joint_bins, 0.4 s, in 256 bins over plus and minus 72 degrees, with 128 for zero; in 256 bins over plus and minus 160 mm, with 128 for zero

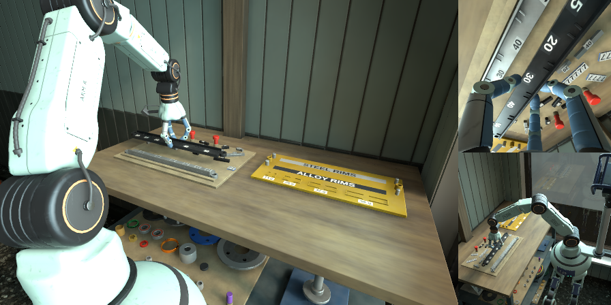R joints 72 28 90 12 54 7, 163 -530 72, 1 -9 -100, 9 -99 9, 30, tips 0 -33 147, 11 10 145, -17 11 143. Torso joints 166. Base. Camera -440 166 414, 44 -81 -40, -88 -48 0

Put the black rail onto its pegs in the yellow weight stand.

141 126 127 129 134 116 26 128 128 128 128 128 128 127 127 128 128 128 128 128
